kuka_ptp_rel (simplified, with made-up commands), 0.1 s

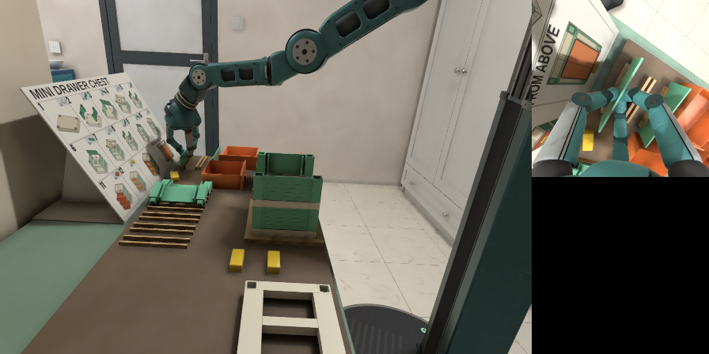R joints -7 47 35 -1 -41 161, 691 41 52, 9 -22 -97, -93 -37 0, 0, tips 0 -11 152, 6 3 152, -6 3 151. Torso joints 687. Base. Camera 138 769 345, 35 -86 -38, -92 -40 5

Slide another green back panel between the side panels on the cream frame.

PTP_REL {A1 0.00, A2 0.04, A3 -0.09, A4 0.00, A5 0.05, A6 0.00}
GRIP(29.0)
